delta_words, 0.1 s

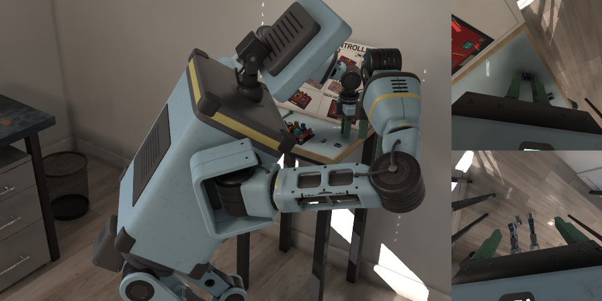R 351 655 1216, 0 100 0, 12 0 -99, 110. L 421 920 1802, 0 100 0, 10 0 -99, 22. Base. Camera 1757, 0 48 88, 100 0 0

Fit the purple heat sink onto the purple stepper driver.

R right 0 L right 0 close 18 B500500500
